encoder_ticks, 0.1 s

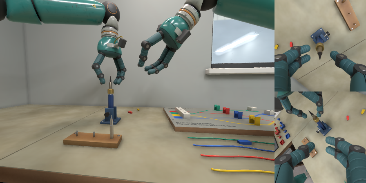R joints 97 50 -37 104 -87 77 -62, 517 21 184, 16 67 -73, 74 -57 -36, 22, tips 0 -20 146, 12 19 146, -12 19 146. L joints 118 57 -68 84 -80 103 -165, 557 156 141, 0 1 -100, -77 63 1, 41, tips 0 29 145, 12 -28 146, -12 -28 146. Torso joints 395. Base. Camera 188 11 122, 99 12 -6, 12 -99 0
3157,2619,1623,3228,1062,2924,1344,22,0,-20,146,12,19,146,-12,19,146,3393,2701,1279,3000,1140,3222,175,41,0,29,145,12,-28,146,-12,-28,146,395,0,0,2048

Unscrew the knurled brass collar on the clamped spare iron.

3157,2619,1623,3228,1062,2924,1345,22,0,-20,146,12,20,147,-12,20,147,3374,2703,1276,3016,1130,3204,181,19,0,17,145,12,-16,146,-12,-16,146,395,0,0,2048
